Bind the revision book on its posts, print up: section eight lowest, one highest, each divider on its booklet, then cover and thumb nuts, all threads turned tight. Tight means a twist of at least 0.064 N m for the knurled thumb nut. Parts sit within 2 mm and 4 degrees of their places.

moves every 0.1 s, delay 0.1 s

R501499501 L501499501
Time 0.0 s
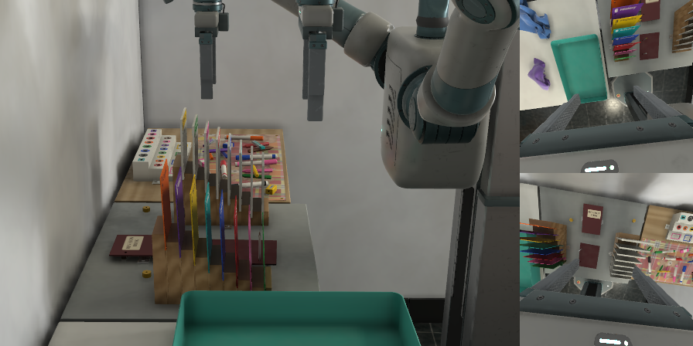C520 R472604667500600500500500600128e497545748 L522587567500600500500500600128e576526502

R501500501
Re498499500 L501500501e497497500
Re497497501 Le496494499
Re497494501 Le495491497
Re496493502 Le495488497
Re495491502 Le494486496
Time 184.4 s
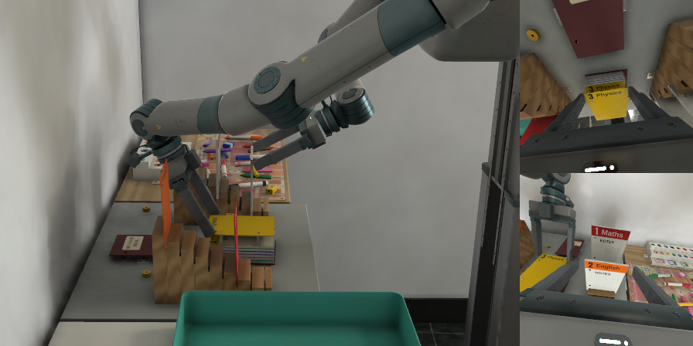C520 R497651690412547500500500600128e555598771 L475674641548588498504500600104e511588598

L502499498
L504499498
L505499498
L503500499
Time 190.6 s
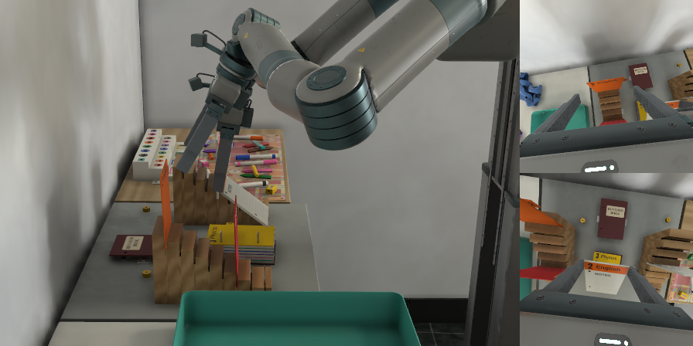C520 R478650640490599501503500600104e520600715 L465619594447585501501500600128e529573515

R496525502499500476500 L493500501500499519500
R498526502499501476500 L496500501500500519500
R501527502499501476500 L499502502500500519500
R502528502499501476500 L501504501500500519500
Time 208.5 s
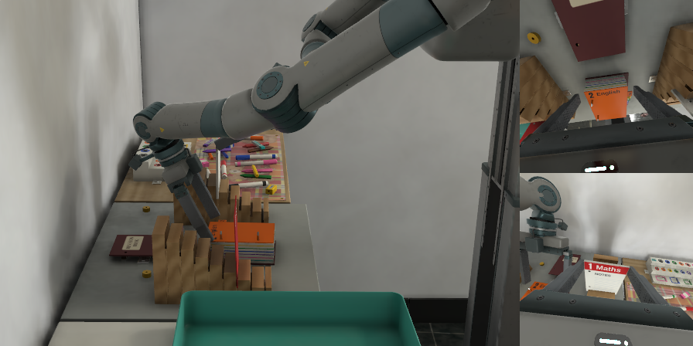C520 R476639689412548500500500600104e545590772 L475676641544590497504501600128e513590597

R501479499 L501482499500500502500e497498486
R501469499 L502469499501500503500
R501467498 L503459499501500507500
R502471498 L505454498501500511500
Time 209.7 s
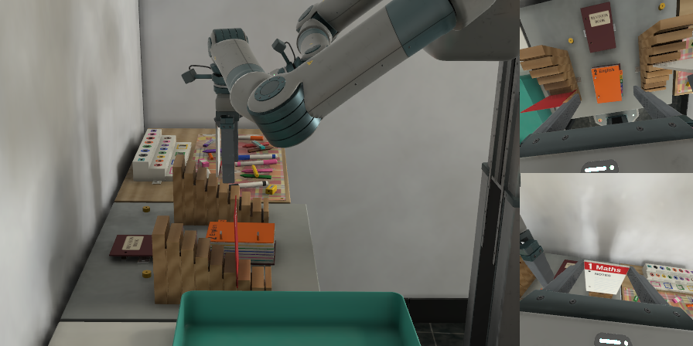C520 R476626689412547499500500600104e541585773 L490641638491600499503501600128e513587558

R501499490 L528497462501499523500
R501499473e484512475 L521499452501499523500
R501499456501500499500e476520459 L515499446501500524500
R500500441501500496500e468523443 L509499444501500524500
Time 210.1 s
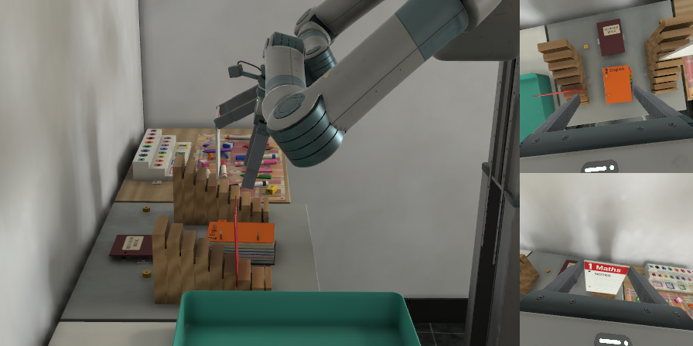C520 R476626683412548500500500600104e537589767 L496641625467595500502500600128e522590541

R498501434500500492500e464521434 L505499443500500524500
R496504431500501485500e462515429 L503499445500499524500
R495506431500501480500e463509427 L502499448500499524500e550501448
R494508432500500477500e466504428 L501498456500499524500
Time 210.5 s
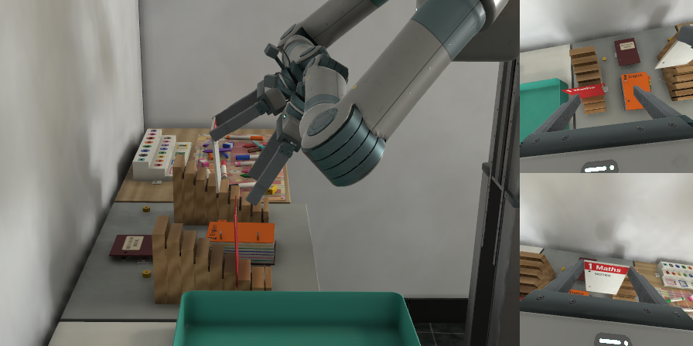C520 R474627660420560501501500600104e525595744 L497641607443582501501500600128e537589522

R495510436499500475500e471500433 L501499464500500525500
R495513448499500475500 L501499476500500525500
R495515463499500475500 L501501485499500525500
R496517480499500475500 L501504494499499525500
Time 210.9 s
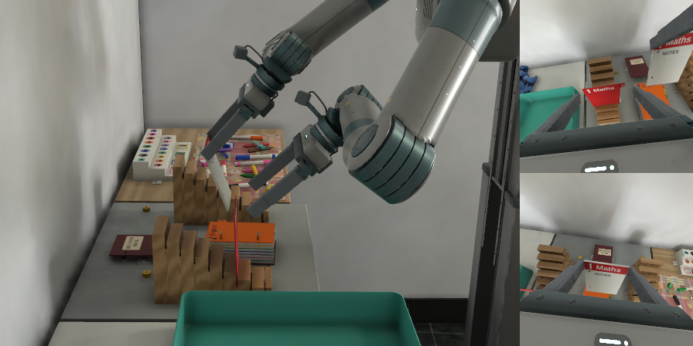C520 R471632641440580501501499600104e517595724 L497641596422563500500500600128e551592512

R497519492499500475500 L501505499500499525500
R498521499499501475500 L501506501500500523500e520518506
R499522500499501475500 L502505502500500520500e514515507
R500524501499501475500 L502504502500500515500
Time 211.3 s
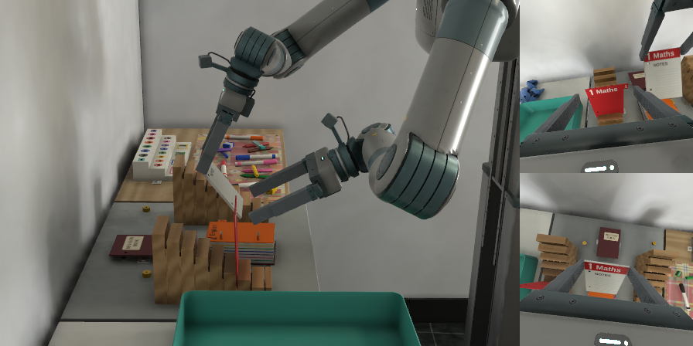C520 R470640639470595501502500600104e515594719 L497644596408538500500500600128e559598513

R502525501499501476500 L502502501500500509500
R504527502499500476500
R505528502499500476500 L501499501
R507530502499501475500
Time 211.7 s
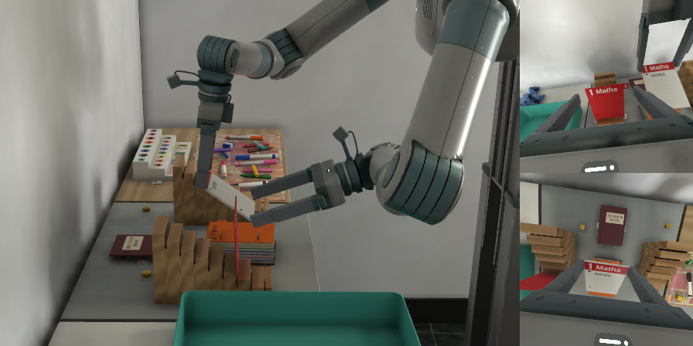C520 R471650639498600500502500600104e514593714 L497644596406533500500500600128e561600514

R509530502499501475500
R511531502499501475500
R513531502499501476500
R514532502499501476500
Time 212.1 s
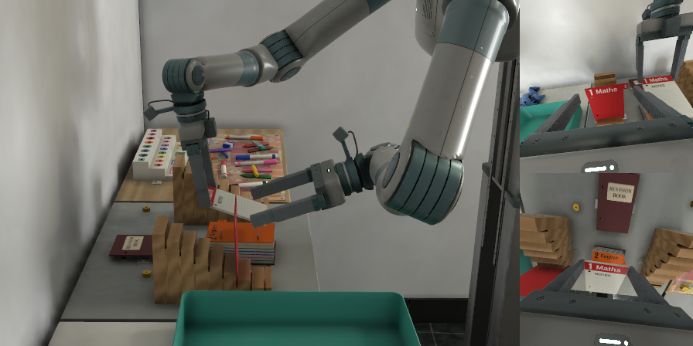C520 R474661640528596499504500600104e513593705 L497644596406533500500500600128e561600515

R515530502499500478500
R513523502500500483500
R510515502500500489500
R507507502
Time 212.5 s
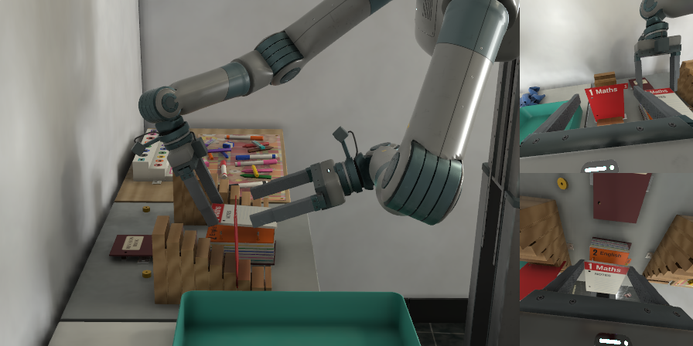C520 R478668640545589498504500600104e512592695 L497644596406533500500500600128e561600515

R504503502
hold
hold
hold
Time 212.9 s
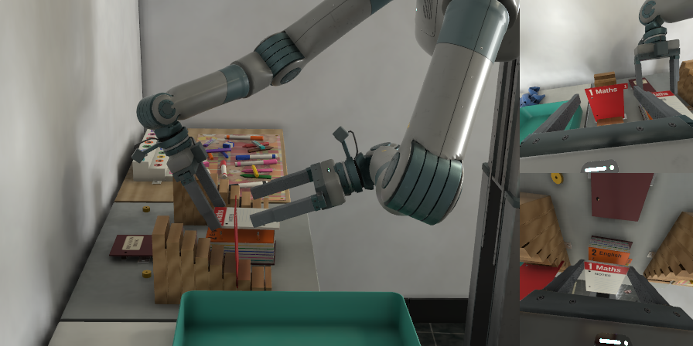C520 R478669640547588498504500600104e512592694 L497644596406533500500500600128e561600515

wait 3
R501498503 L501499502
hold
L500500502
R502499501500500499500
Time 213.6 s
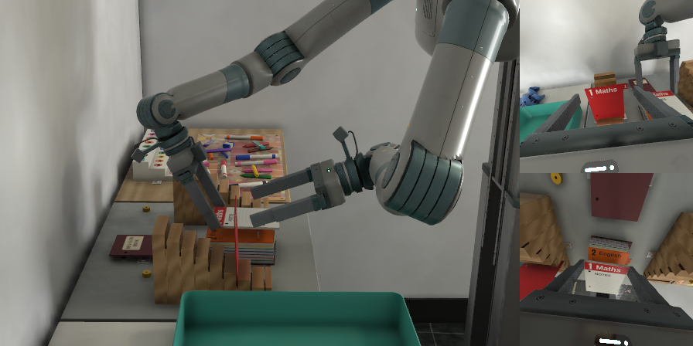C520 R478669641546589498504500600104e512592694 L497644596406533500500500600128e561600515

hold
L501499501
R501498501
R500499501 L500499501
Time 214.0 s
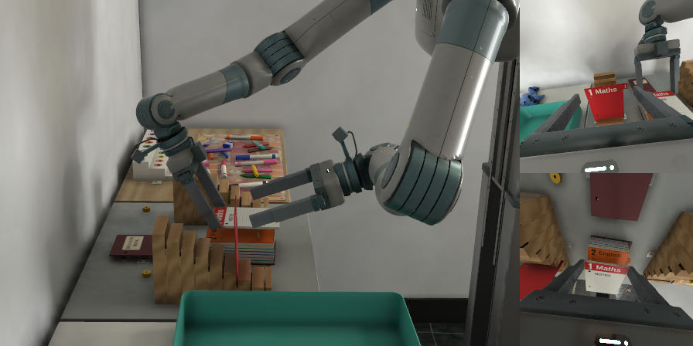C520 R479669640547588498504500600104e512591694 L497645596406533500500500600128e560600515

R498500501 L498500501
R497501501 L496501501
R496501501 L495502500
R496501501 L495502500
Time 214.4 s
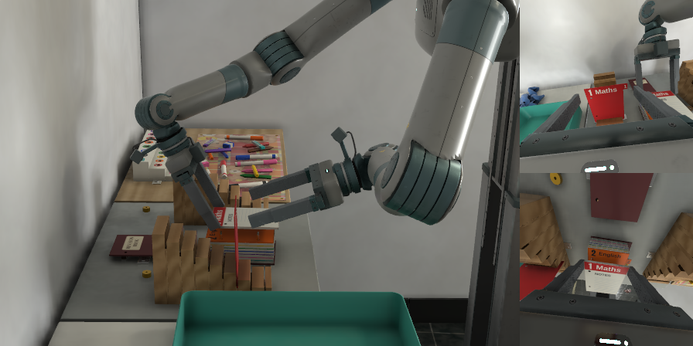C520 R478670641547588498504500600104e512591692 L496645596406533500500500600128e560600515

R496501501500501501500 L495501501
R497502501 L495501501
R497503501 L495501501
R499504501 L495501501
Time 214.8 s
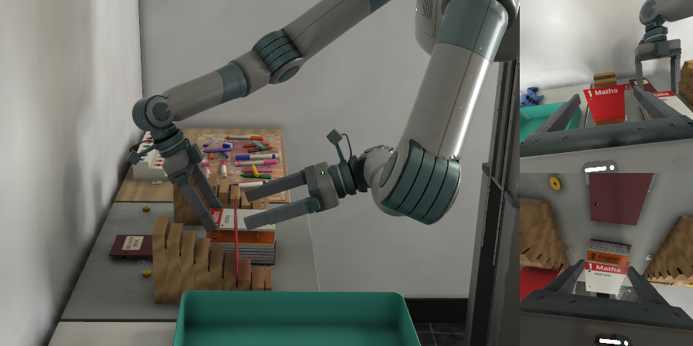C520 R476671641547588498505500600104e511590691 L493646596406533500500500600128e559600515

R500505501 L494501501
R501505501 L494501501
R501505502 L494501501
R500503501 L495501501
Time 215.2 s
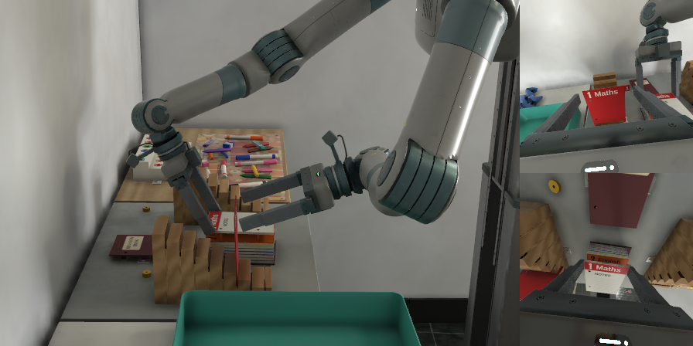C520 R475673641547588498505500600104e511590689 L491647596406533500500500600128e559600515

R500502501 L495501501
L496501501
R502499500
R503499500
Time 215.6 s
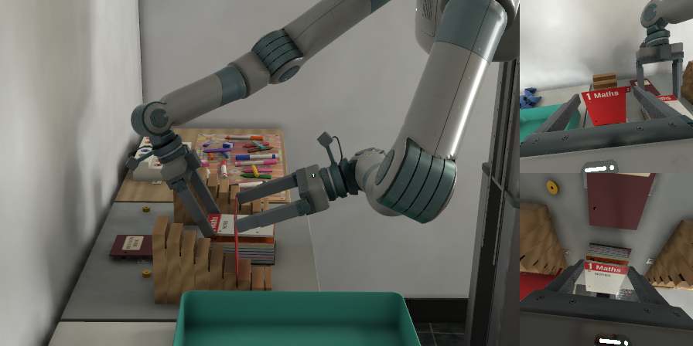C520 R475674641547588498504500600104e511589688 L489647596406533500500500600128e558600516

R504499501
hold
R501499502
R499499502
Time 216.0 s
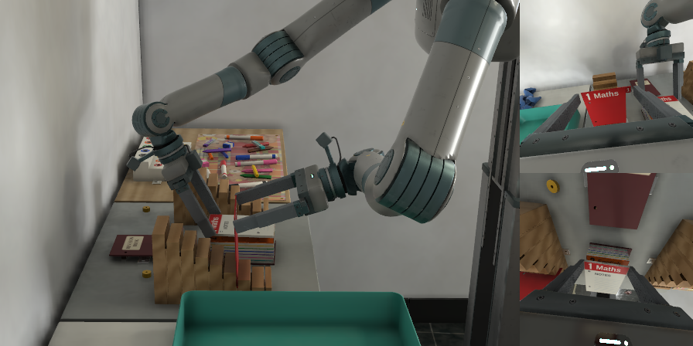C520 R476674640546589498505500600104e512590689 L489647596406533500500500600128e558600516

R498499501
hold
R501499500
R503499500
